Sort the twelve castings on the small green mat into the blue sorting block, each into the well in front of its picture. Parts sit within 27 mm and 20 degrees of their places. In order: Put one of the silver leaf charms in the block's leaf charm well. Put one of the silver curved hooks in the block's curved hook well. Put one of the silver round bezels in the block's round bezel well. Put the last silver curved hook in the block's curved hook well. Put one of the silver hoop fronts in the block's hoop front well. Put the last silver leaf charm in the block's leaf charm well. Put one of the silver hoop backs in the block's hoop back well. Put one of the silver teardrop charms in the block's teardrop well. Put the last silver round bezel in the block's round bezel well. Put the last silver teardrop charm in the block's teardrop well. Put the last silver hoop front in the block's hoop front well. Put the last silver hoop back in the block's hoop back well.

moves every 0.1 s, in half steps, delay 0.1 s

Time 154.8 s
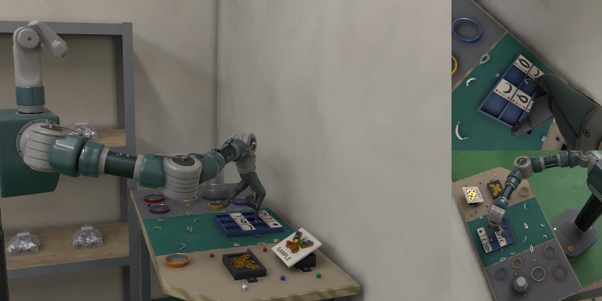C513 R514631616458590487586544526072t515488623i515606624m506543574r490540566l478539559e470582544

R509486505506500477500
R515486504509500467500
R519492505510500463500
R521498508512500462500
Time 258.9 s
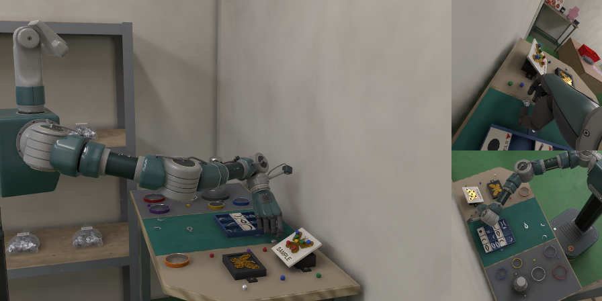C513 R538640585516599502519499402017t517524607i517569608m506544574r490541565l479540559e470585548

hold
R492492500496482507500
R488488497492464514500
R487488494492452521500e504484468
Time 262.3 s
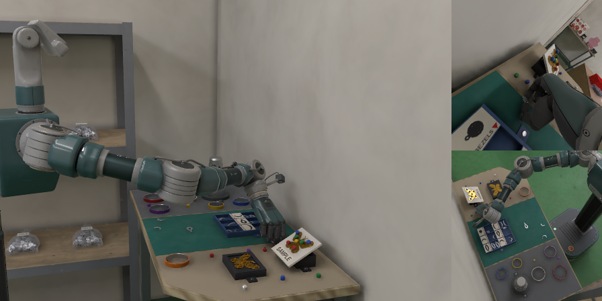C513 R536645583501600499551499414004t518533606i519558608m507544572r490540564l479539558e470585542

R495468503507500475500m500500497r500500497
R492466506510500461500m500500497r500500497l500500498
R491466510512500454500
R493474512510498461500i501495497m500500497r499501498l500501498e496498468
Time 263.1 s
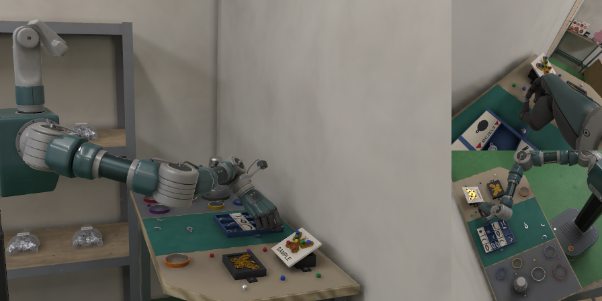C513 R536637586533594508550490414003t518533606i518559608m507544565r490541558l479541553e469584531

hold
hold
R498500499
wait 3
R488484515498496501500
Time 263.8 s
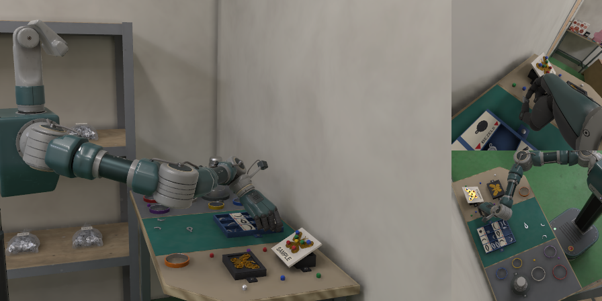C513 R537637586532594508550490414004t518533606i518559608m507545565r490541558l478541552e469584531

R478474536497490505500t499503499r500501500
R468480558493478511500
R465496567489470518500
R469508562486470529500
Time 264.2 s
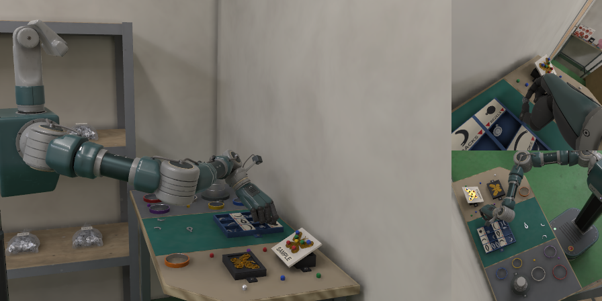C513 R532634593526596508559490420004t517533607i518558608m507545565r490542558l478541552e470583534

R477514546484478537500
R485522525487486534500t501503498i500498500
R490528514492490523500t501500500i500500502m500499510r500498509l501498508e500500529
R495524505495494511500t500503501i500498502
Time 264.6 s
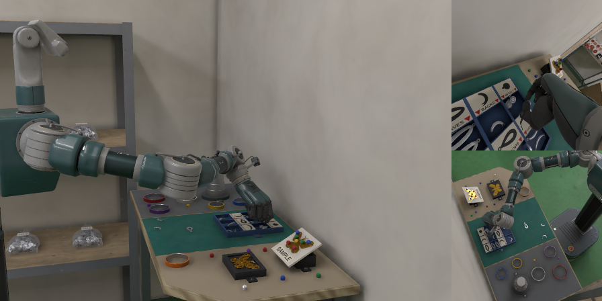C513 R527638601503600501571498430000t518537605i519554606m507545565r490542558l478541552e470583544

R497516503i500497501
Rt500504501
Rt500504500
Rt500504500
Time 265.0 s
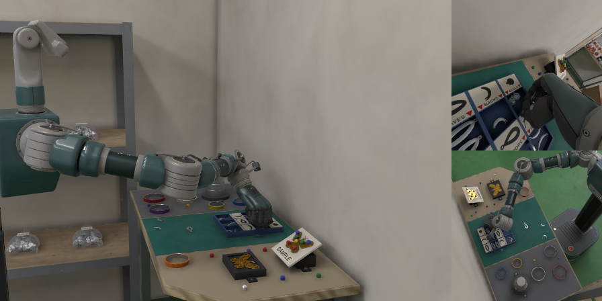C513 R527641602500600499573499431000t517540607i519552608m507544574r490540566l479539560e470583546

Rt500502498i500497498m500500499r500500499l500500499
R496494501t500500499i500498499
R491482502501498498500t500494500i499506499
R481472501505492491500t500488501i498515500m499500501
R468472502511486474500t500487500i498517500l500500501
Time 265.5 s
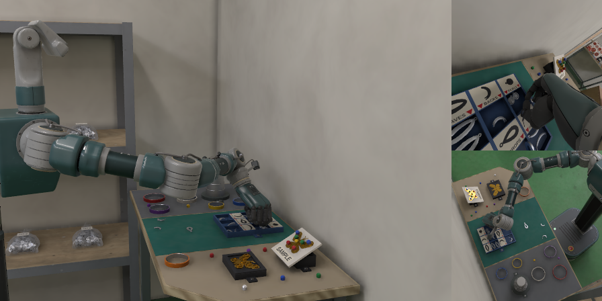C513 R526639602501600500573499432000t517537606i519555607m507544573r490540566l479539559e470583545

R456478501515482460500t500489501r500500501
R448486503517478453500
R434490505513470460500t500497500
R417492509501458473500i500501500e490496444
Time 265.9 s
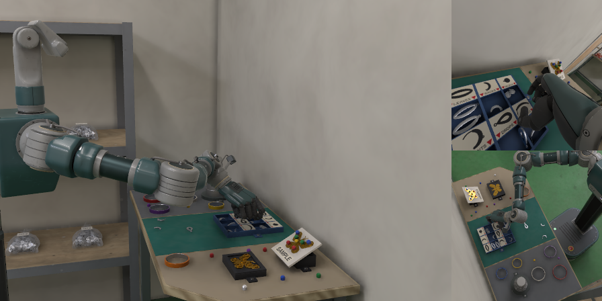C513 R519635603527595512580484442017t517524608i517570608m506544574r490540566l479539560e469583533

R407492508491450487500
R404492510486446492500
R402498509483444495500
R402502509483442495500e491486464
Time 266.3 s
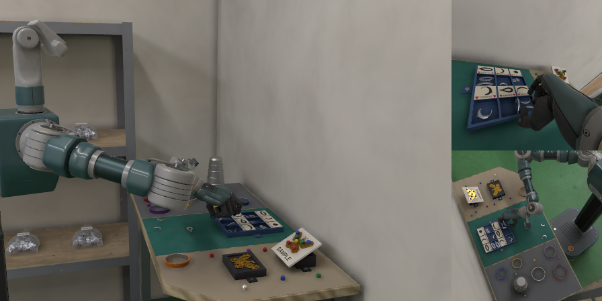C513 R500633605532593517593473474018t517524607i517570608m506544574r490540566l479539560e467582522

R407504508483446502500
R413506508480452511500
R424510507475460522500
R438514506473470532500
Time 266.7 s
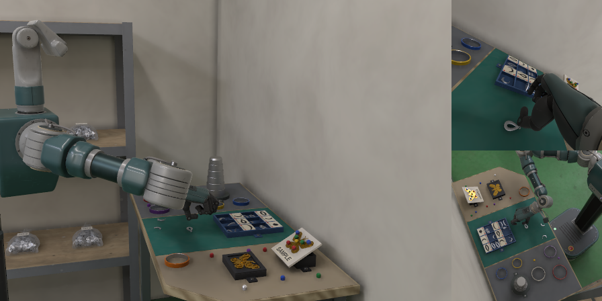C513 R484634606524596516596474509018t517524607i517570608m506544574r490540566l479539560e466580516

R455516507475478533500
R467522506481484526500
R479524503490488516500e502494507
R489520501e500498500
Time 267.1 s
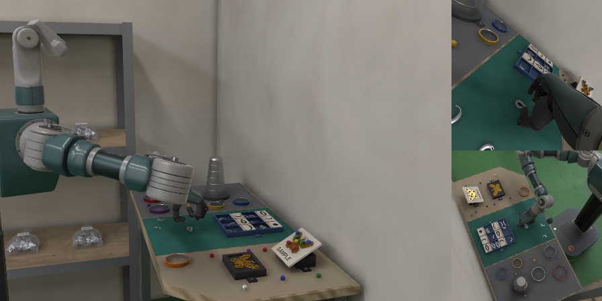C513 R473639606501600501596499529018t517524607i517570608m506544574r490540566l479539560e467578518

R496510501
hold
R498500501
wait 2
R504510501498502499500
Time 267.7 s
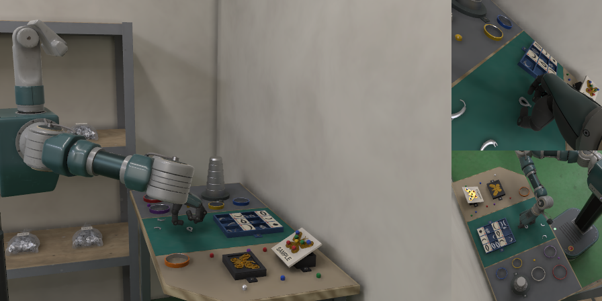C513 R472641606500600500595500531018t517524607i517570608m506544574r490540566l479539560e467578519

R508520502498504499500
R506524502
R502520501
R498512499
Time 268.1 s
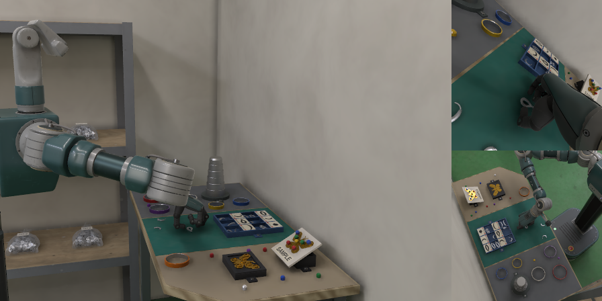C513 R473645606500600499596501529018t517524607i517570608m506544574r490540566l479539560e467579520

hold
hold
Rt500505500i500495501
hold
hold
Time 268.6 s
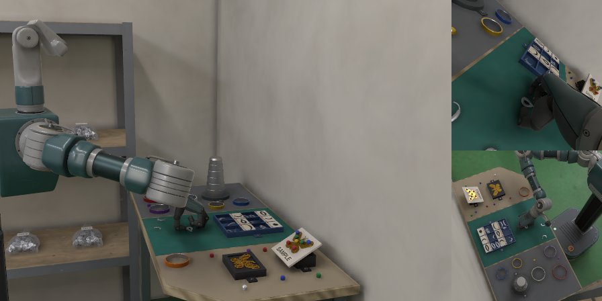C513 R474646606500600499596500529018t517524607i517570607m506544574r490540566l479539560e467580520

Rt500502500i500495500
Ri501495500
Rt500501500i501495500
Rt500502500i500495500
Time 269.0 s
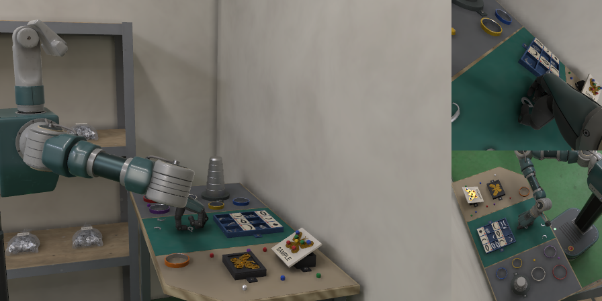C513 R474646606500600500596500529011t517529607i517566608m506544574r490540566l479539560e467580520

Rt500503500i500495500
Rt500503500i500495500
Rt500503500i500495500
Rt500500499i500499499r500500499l500500499
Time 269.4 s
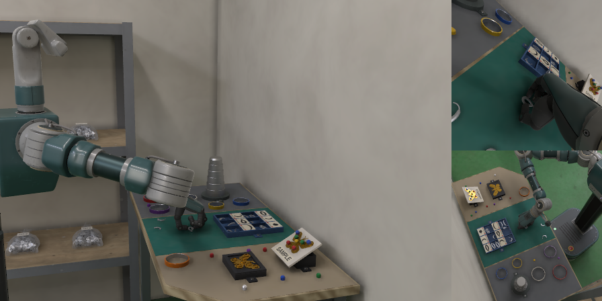C513 R474646606500600500596500529006t517531607i518561608m506544574r490540566l479539560e467580520

Rt501503498i501497498m500500497r500500497l500500498
R496498501l500500497
R496486501i501496499m500500497r500500497
R498476501504500493500m500500497r500500497l501501497
R500468500513500481500m501500497r500500497
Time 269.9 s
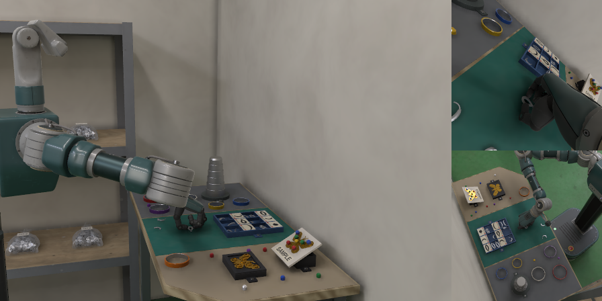C513 R473645606500600499596500529006t518532606i518561608m506544572r490540564l479539558e467580520

R502466501520500472500i500496498m501500497r500500497l500501498
R506466500525500467500t499501499i500497499m500500497r500501498l500500498
R508474502519500474500l500500499e493502480
R504488501510500486500m499500500
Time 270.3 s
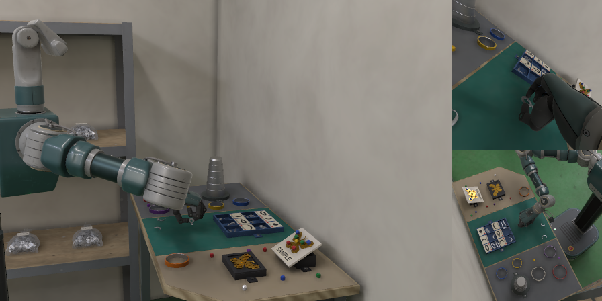C513 R475638607516598512594481528006t518532607i518561608m507544567r490540560l479541554e466581516

Rt500501499i501497498m500500501r499501501
hold
hold
hold
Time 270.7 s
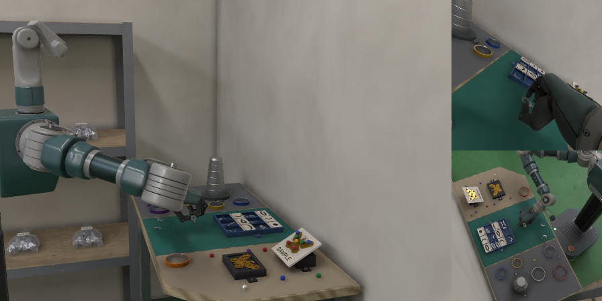C513 R476637607522596516593474527006t518532606i518561608m506544567r490541560l479540554e465580515

hold
R498500501
hold
hold
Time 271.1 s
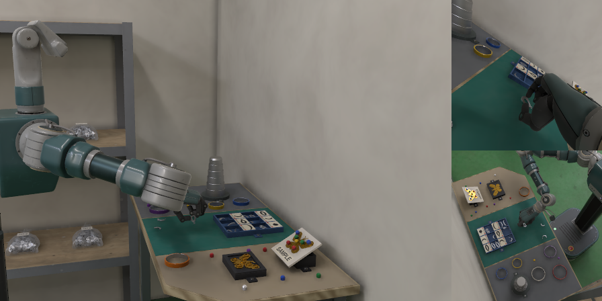C513 R476637607522596516593474527006t518532606i518561608m506544567r490542560l479540554e465580515

hold
R515488506504508499500
R537478510506518500500
R556480515513534499500
R566490518517548498500
